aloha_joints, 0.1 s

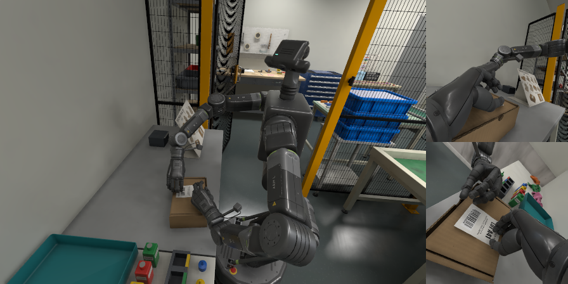R joints 86 -14 -113 57 -48 43 122, 390 233 891, 0 1 -100, -32 95 1, 18, tips 16 30 123, 21 63 125, 4 64 124, -12 67 122, -28 69 109. L joints -22 73 -36 109 39 55 48, 279 230 924, 31 -91 -26, -75 -7 -66, 16, tips 15 -31 125, 24 -62 126, 7 -62 126, -10 -41 66, -22 -39 60. Torso joints 341. Base. Camera 102 849 1523, 20 -85 -49, -96 -26 5
[-0.384, 1.275, -0.633, 1.904, 0.684, 0.966, 0.843, 0.16, 0.015, -0.031, 0.125, 0.024, -0.062, 0.126, 0.007, -0.062, 0.126, -0.010, -0.041, 0.066, -0.022, -0.039, 0.060, 1.503, -0.244, -1.971, 0.998, -0.842, 0.750, 2.137, 0.19, 0.016, 0.030, 0.123, 0.021, 0.063, 0.125, 0.004, 0.064, 0.124, -0.012, 0.067, 0.122, -0.028, 0.069, 0.109, 0.341, 0.000, 0.000, 0.000]

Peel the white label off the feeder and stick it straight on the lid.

[-0.383, 1.276, -0.633, 1.904, 0.684, 0.966, 0.845, 0.17, 0.015, -0.032, 0.125, 0.024, -0.062, 0.126, 0.007, -0.062, 0.126, -0.010, -0.041, 0.066, -0.021, -0.039, 0.059, 1.479, -0.243, -1.974, 0.988, -0.845, 0.745, 2.117, 0.23, 0.015, 0.029, 0.124, 0.021, 0.065, 0.125, 0.004, 0.065, 0.125, -0.012, 0.067, 0.122, -0.028, 0.069, 0.109, 0.340, 0.000, 0.000, 0.000]
